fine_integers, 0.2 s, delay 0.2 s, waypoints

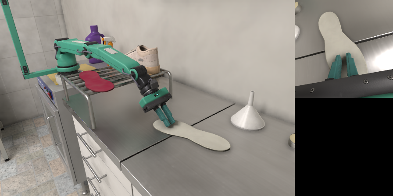R 827 103 22, 70 9 -71, 1 -99 -11, 14. Camera 1320 -330 426, -75 52 -42, 59 81 -5
82726,10334,2192,-28058,480,-11522,1367

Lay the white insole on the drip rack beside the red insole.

80411,9984,1958,-28819,1192,-9504,1374
